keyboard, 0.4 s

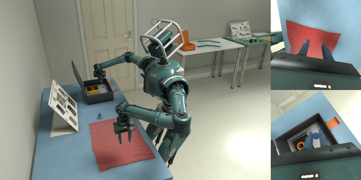R -353 817 1854, 0 78 62, 100 1 -1, 21. L -80 777 902, 0 100 0, -95 0 -30, 42. Base. Camera 945, -1 46 89, 100 3 0

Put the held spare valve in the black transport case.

R> a1 f35 s1 x19
